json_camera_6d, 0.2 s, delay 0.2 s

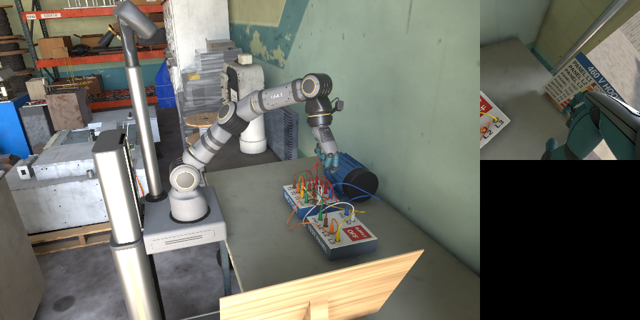R 230 16 916, -2 73 68, 24 66 -71, 28, tips 13 11 91, 13 68 92, 6 36 62. Base. Camera 764, -6 -91 -41
{"arm": {"position": [0.230, 0.016, 0.916], "rotation": [0.970, -0.148, 0.195, 0.244, 0.663, -0.708], "gripper": 0.028, "thumb": [0.013, 0.011, 0.091], "index": [0.013, 0.068, 0.092], "middle": [0.006, 0.036, 0.062]}, "base": [0.000, 0.000, 0.000]}

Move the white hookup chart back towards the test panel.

{"arm": {"position": [0.230, 0.016, 0.916], "rotation": [0.969, -0.149, 0.196, 0.245, 0.663, -0.708], "gripper": 0.078, "thumb": [0.014, -0.010, 0.104], "index": [0.017, 0.088, 0.105], "middle": [0.004, 0.087, 0.106]}, "base": [0.000, 0.000, 0.000]}
